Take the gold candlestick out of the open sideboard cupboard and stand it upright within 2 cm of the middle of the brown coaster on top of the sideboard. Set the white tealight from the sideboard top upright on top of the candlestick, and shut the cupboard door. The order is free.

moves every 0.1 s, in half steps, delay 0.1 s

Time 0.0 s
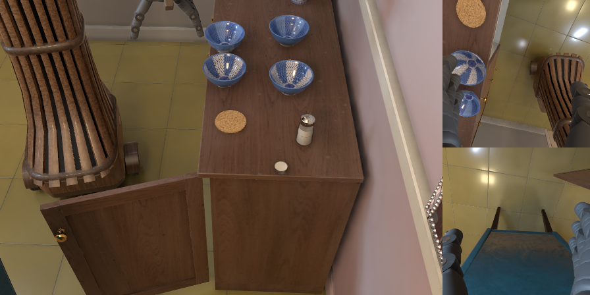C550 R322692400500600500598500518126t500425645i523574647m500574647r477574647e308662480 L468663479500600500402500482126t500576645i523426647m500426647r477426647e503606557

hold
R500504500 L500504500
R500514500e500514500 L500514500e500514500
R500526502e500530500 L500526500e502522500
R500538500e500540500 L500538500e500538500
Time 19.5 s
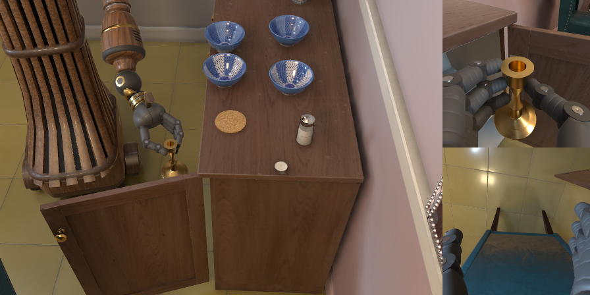C550 R323697400500600500598500518126t500425645i523574647m500574647r477574647e308666480 L463740456554526420417505445017t500518644i523477647m500483646r477487646e418675571

L497412518498480500500
L501406518498478498500
L505406517500476498500
L511406516500476500500
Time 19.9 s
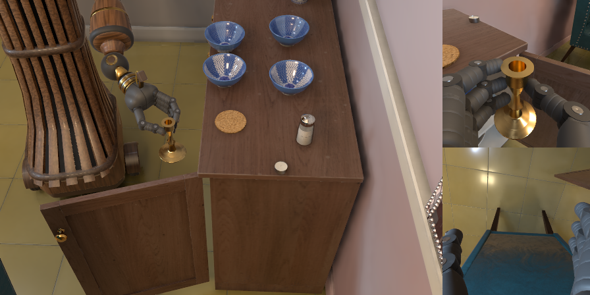C550 R323697400500600500598500518126t500425645i523574647m500574647r477574647e308666480 L463722460565526429425504434017t500518644i523477647m500483646r477487646e411673579

L525410517500474500500
L540418517500474498500
L560436517498472498500
L576456516498472500500
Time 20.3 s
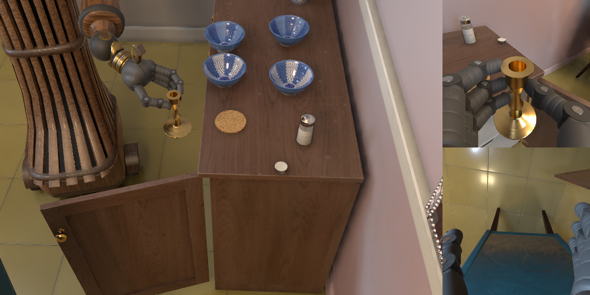C550 R322697400500600500598500518126t500425645i523574647m500574647r477574647e308666480 L469703464577526442439505421017t500518644i523477647m500483646r477487646e408672580

L587476512500474500500
L592492510500474498500
L590502510498476498500
L582506509498480500500
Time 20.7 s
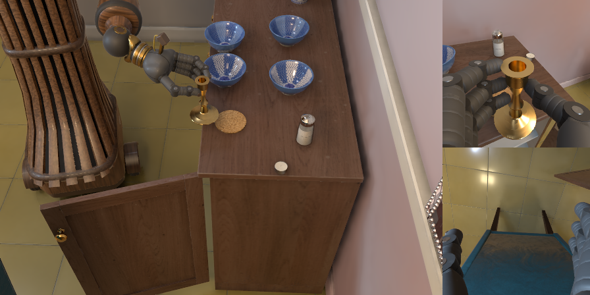C550 R323697400500600500598500518126t500425645i523574647m500574647r477574647e308666480 L487697467587526459456505410017t500518644i523477647m500483646r477487646e425674576

L560506507500484500500
L536506504500490500500t500484494m500505499
L516502503
L504498503500498498500
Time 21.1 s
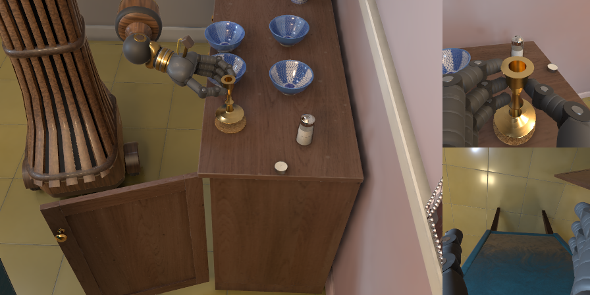C550 R323697400500600500598500518126t500425645i523574647m500574647r477574647e308666480 L501699469592526469467504406017t500518644i523477647m500483646r477487646e438673571

hold
Lt500486494i500512496m500507498r500505499
hold
hold
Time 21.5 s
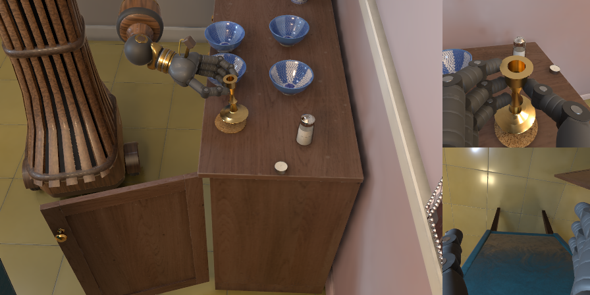C550 R323697400500600500598500518126t500425645i523574647m500574647r477574647e308666480 L502699469592525470468505405016t500517644i523477647m500482647r477488645e438673571

L500500500500500502500
L498504500501500504500
L498506500503500505500
L498508500503500505500
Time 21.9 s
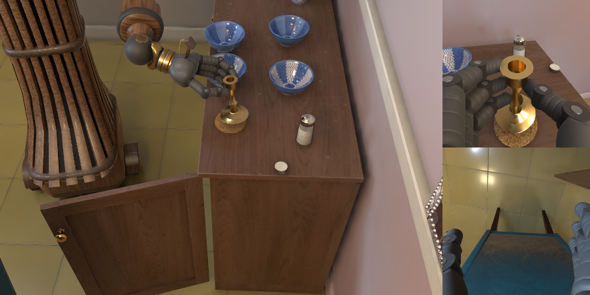C550 R323697400500600500598500518126t500425645i523574647m500574647r477574647e308666480 L502700469592527470468504405016t500517644i523477647m500483647r477488646e438673571

L500508498501500504500
L500508498501500506500
L498506500501500506500
L498506500503500505500
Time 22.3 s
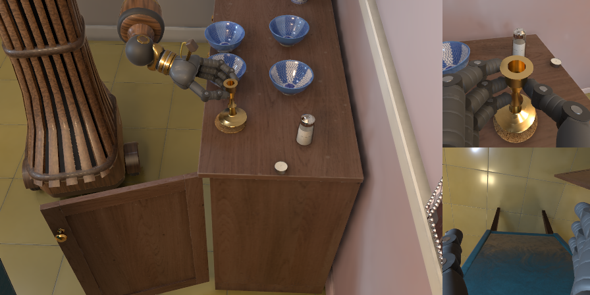C550 R323697400500600500598500518126t500425645i523574647m500574647r477574647e308666480 L501702469590531471468505405016t500517644i523477647m500483647r477488646e439673570

L500508500503500505500
L500510500
L500508500
L498508500
